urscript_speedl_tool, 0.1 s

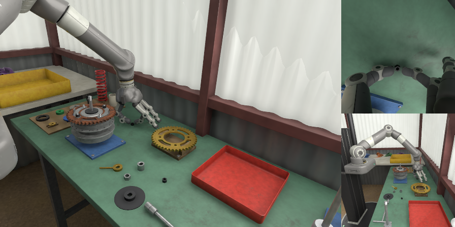R -151 492 900, 11 99 -2, 98 -11 -19, 17, tips 0 -22 158, 30 115 165, 0 19 160, -30 117 163. Base. Camera 1243, 2 44 90, 100 -5 0

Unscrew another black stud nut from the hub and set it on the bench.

speedl(in_tool([-0.004, 0.014, -0.105, 0.00, -0.01, 0.09]), a=5)
rq_move(225)
set_thumb([0.000, 0.000, 0.000])
set_index([0.000, 0.013, -0.014])
set_middle([0.000, 0.000, 0.000])
set_ring([0.000, 0.000, 0.000])
set_base([0.000, 0.000, 0.00])
